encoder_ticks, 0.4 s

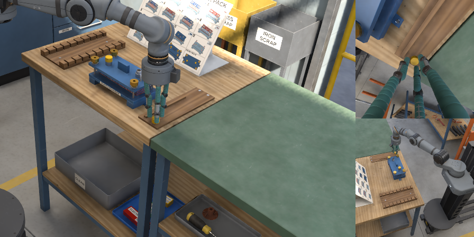R joints 40 22 80 25 -25 85 14, 437 -573 895, 2 -5 -100, 98 -17 3, 30. Torso joints 826. Base. Camera -559 -1476 1812, 64 52 -57, 68 -73 10
2500,2294,2963,2331,1763,3020,2205,30,826,0,0,2048

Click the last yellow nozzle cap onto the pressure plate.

2501,2292,2978,2325,1769,3006,2212,31,826,0,0,2048
